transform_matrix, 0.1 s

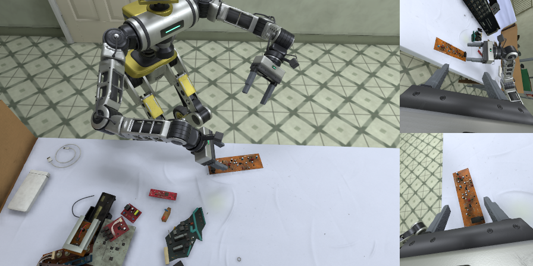R 587 -193 69, 38 53 -76, 77 -63 -5, 79. L 544 3 195, 21 -79 -57, -54 -58 61, 79. Camera 857 -557 811, -43 41 -81, 68 73 1
right matrix: 0.509 0.771 0.382 0.587 0.565 -0.634 0.528 -0.193 0.650 -0.053 -0.758 0.069; gripper: 0.079
left matrix: 0.812 -0.544 0.212 0.544 -0.182 -0.581 -0.793 0.003 0.555 0.605 -0.571 0.195; gripper: 0.079

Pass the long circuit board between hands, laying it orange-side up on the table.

right matrix: 0.454 0.810 0.372 0.589 0.615 -0.587 0.526 -0.193 0.644 -0.010 -0.765 0.063
left matrix: 0.785 -0.585 0.204 0.547 -0.212 -0.563 -0.799 0.006 0.582 0.584 -0.566 0.193
